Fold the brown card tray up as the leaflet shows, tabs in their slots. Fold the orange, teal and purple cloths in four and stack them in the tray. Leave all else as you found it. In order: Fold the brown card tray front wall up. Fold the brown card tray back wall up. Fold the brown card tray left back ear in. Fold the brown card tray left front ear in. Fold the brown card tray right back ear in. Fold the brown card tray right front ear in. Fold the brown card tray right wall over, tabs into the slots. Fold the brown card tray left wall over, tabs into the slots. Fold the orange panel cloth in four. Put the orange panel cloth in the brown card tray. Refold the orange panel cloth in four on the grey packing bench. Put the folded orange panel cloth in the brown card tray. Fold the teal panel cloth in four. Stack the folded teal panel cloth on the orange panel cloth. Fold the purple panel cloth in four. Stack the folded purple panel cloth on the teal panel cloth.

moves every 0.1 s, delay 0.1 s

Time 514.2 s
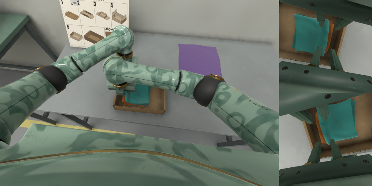C563 R483628321502599516599500490028e553576294 L483630337497597475400500510025e430580305 E507563

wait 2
R507496497500498500500 L497496505501499500503
R513493494500497500500 L494493510502497500500e499498501
R517493494500497500500 L494492512502496500500
R519494496500496499500 L494494511502496501500
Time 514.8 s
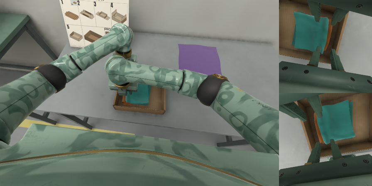C563 R486627320501599516600500492028e556576294 L482629339498597476400500508028e429579305 E507563

R521495498500492498500 L495495512504492501500
R523496500500488497500 L496496512505488501500
R527496502501486497500 L496496512505486501500
R529497504501485497503 L497496512505485502500
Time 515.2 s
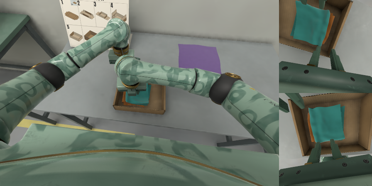C563 R495625320502599517600498504028e565575295 L480627345499598480400498496028e428578306 E507563

R531497506500485497500 L498496511505485502500
R531497507500486497500 L497497511505486501503
R530498508501486497500 L497498511505486501500
R528498510501486497500 L498498510505486501500
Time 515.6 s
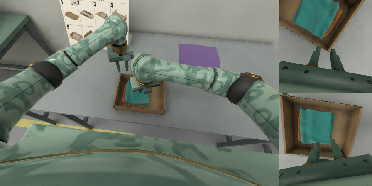C563 R508623322502598518596493526031e578574294 L478626350500599488404497473031e427576306 E507563

R525499511501486497500 L499498510506485501500
R522499511501486497500e517501493 L500498509506485501500
R519499511501486497500 L501499508505485500500
R517500512501485496500 L502499509505485498500
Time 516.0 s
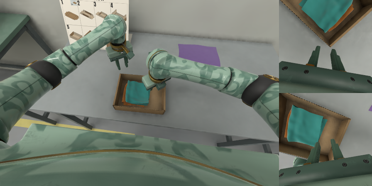C563 R520623327502598521588488546031e587573291 L478625354500600496412498452031e426576306 E507563

R515500514502485495500 L502500509505485497500
R515500515502485496500 L503500508506485497500
R515500516502485496500 L504500508506485497500
R515500517502485495503 L505499508506484496500
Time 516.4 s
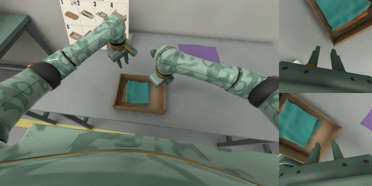C563 R527623333503597523574482565031e591572290 L479625358503600504426505433031e426577306 E507563

R515500518502485496500 L505499507506484496500
R514500520502485496500 L505500507505485497500e503507496
R513499521502485496500 L506500507505485497500
R512500521502485496500 L507500507506484497503
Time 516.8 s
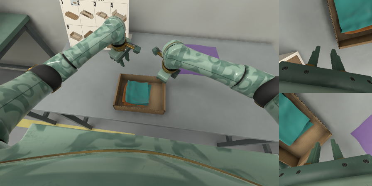C563 R533623341504596527556475579031e594571290 L481625362506599514444515419031e426579304 E507563

R511501522502485495500 L507500506506485497500
R510501523502485495500 L507500505506485497500
R509500525502485496500 L508500506506485497500
R507500526502485496500 L509501506505484496500
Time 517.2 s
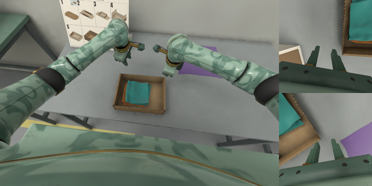C563 R538623351505595530534470589034e594569291 L484625365506597524465525410034e428581303 E507563

R506501527502485496500 L509502505505484496500
R504501525502486496500 L508501504505486497500
R502501515502491498500 L505501502504492499500
R500500505
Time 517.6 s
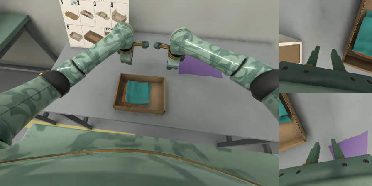C563 R541624363504594533512467594034e590568293 L488626367504594533488533406034e431583302 E507563

L501499499500500500500
hold
hold
hold
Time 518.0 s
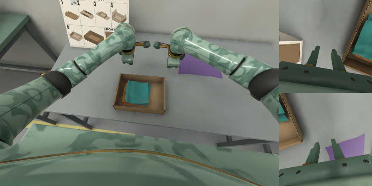C563 R541624364503594534509466594034e590568294 L488626367503594534490534406034e432583302 E507563

hold
L499499499
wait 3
B500498500
B500492500
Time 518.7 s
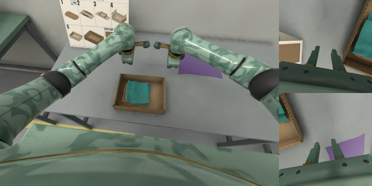C563 R541624364503594534509466593034e590568293 L488626367503594534490534406034e432583302 E507563

B500483500
B500474500
B500466500
B500459500
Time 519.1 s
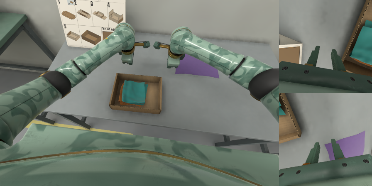C563 R541624364503594534509466593034e590568293 L488626367503594534490534406034e432583302 E507563

B501453500
B501448500
B500444500
B500442499
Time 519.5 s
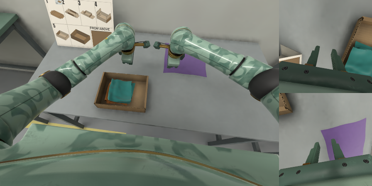C563 R541624364503594534509466593034e590568293 L488626367503594534490534406034e432583302 E507563

B500441499
R500499500 B500442500
B501445500
B501449500
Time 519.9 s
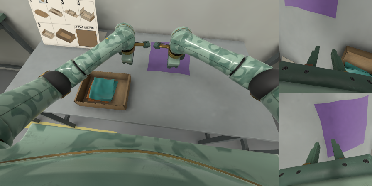C563 R541624364503594534509466593034e590568294 L488626367503594534490534406034e432583302 E507563

B500454500
B500460500
B500467500
B500476500
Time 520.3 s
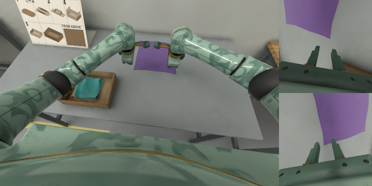C563 R541624364503594534509466593034e590568294 L488626367503594534490534406034e432583302 E507563

B500485500
hold
hold
hold
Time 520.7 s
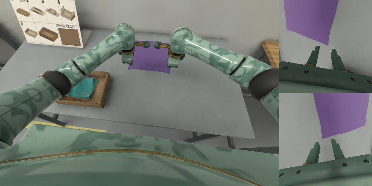C563 R541624364503594534509466593034e589568294 L488626367503594534490534406034e431583302 E507563

hold
hold
hold
hold
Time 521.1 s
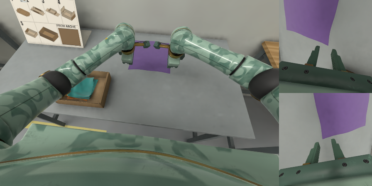C563 R541624364503594534509466593034e590568294 L488626367503594534490534406034e432583302 E507563

R500512509 L502512510
R500524519 L504524520
R500528522 L504528522
R500525519 L504526520
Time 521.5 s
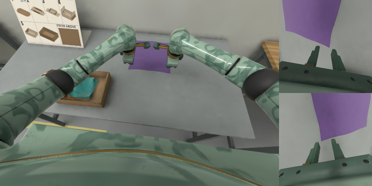C563 R541629369503594534509466594034e586569295 L489631372503594534490534406034e435582303 E507563

R500522515 L504522516
R500519512 L503519512
R500517510 L502517510
R500515509 L501516509
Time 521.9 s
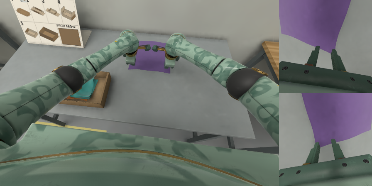C563 R541639376503594533509466594034e575571296 L490642379503594533490534406034e443580305 E507563

R500514507 L501514507
R500512505 L501512505
R500510504 L501510504
R500508503 L501508502
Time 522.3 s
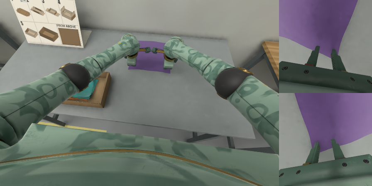C563 R541646379503594533509466594034e567572297 L491648382503594534490534406034e449579306 E507563

R499504501 L500505501
hold
R500500499
hold
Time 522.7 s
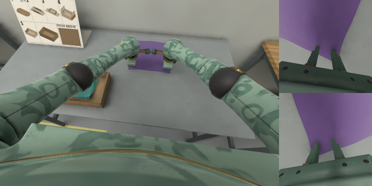C563 R541648380503594534509466594034e564572297 L491651383503594534491534407034e452578306 E507563

L500499499
R500499500
L500500499
R500500500 L500501500
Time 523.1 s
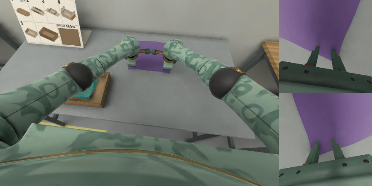C563 R541648380503594534509466594034e564572297 L491650383503594534490534407034e452578306 E507563

R500501500 L500501500
R500501500 L500501500
R500501500 L500502500
hold
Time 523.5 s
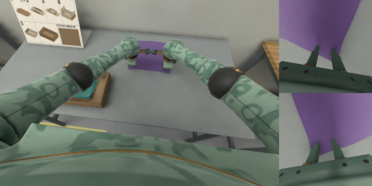C563 R541649380503594534509466594033e563572297 L491651383503594534491534407034e452578306 E507563

L500502501
R500502501
hold
hold
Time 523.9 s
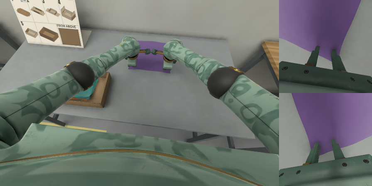C563 R541649380503594534509466594033e562571298 L491651384503594534490534407034e453577307 E507563

hold
R500501498 L500502499
R500502496 L499502497
R500502494 L499502494
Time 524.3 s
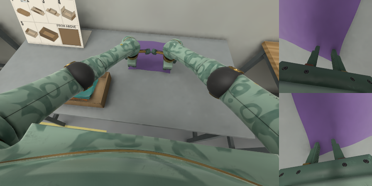C563 R541649380503594534509466594033e563572298 L491651384503594534490534407033e453577307 E507563

R499503491 L499502491
R499504487 L498503488
R499504484 L497504486
R499506482 L497505483
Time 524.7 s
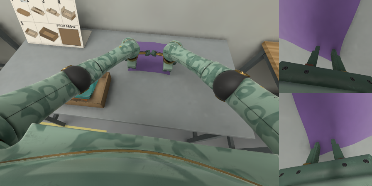C563 R540649377503594534509466593032e569574296 L491651380503594534490534407033e449581305 E507563

R499507480 L497507481
R498508477 L496508478
R498509475 L496509476499499500500
R498510473 L496510474
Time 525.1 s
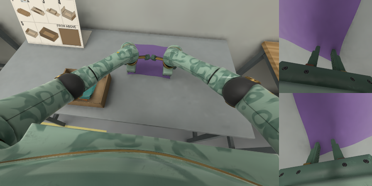C563 R540649370503594535509465593031e577577293 L490651373504594535490535407032e442586301 E507563

R498511472 L495511473
R498512470 L495512471
R499513469 L495513471
R499513469 L495514470
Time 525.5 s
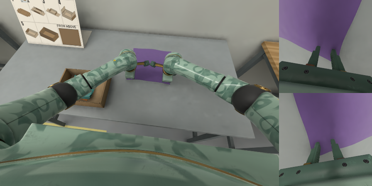C563 R538649359503593535509464593030e585580288 L489652363504594535491535407031e434591295 E507563

R498514469 L495514470
R498514469 L495515470
R498515469 L495515470
R499515471 L495515471
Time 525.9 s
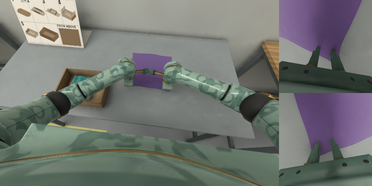C563 R537649347503593536510464593029e591583283 L488652351504593535491536407030e429595289 E507563

R499515472 L495515472
R499514473 L495515474
R499514474 L496514476
R499514477 L496514478
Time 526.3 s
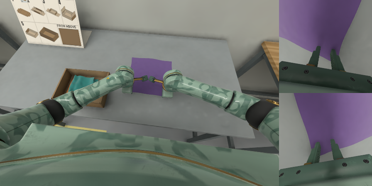C563 R536649337503593536510464593029e595585278 L487652340504593535491536407029e424598283 E507563

R499513480 L496513480
R500512482 L496512483
R500511485 L497511486
R500510489 L498510489
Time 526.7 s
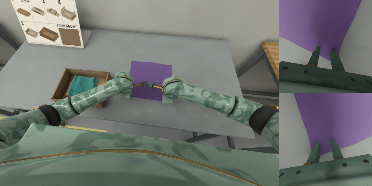C563 R536649330503593535509464593030e597586275 L486652333504594535491535407030e421600279 E507563

R501509491 L498510492
R501509494 L498509495
hold
hold
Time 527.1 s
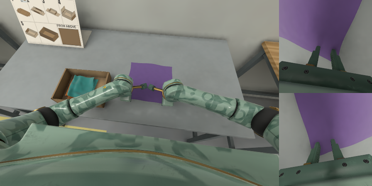C563 R535649327503594535509465593031e597587274 L486651330504594534491535407031e421600277 E507563

R500502498 L498502498
R499495498498500500500 L498495499
R499491501498500500500 L499491501499500500500
R500489502 L500489503498500500500
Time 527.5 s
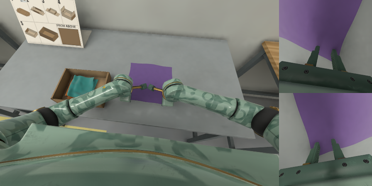C563 R535648326503594533509466594034e597587274 L486651329503594533491534406034e420600276 E507563

R501493504497500500500 L500493505497500500500
R503497507494500500500 L500497507495500501500
R504498511494501501500 L501498511494500501500
R506498515494501501500 L502498516494501501500
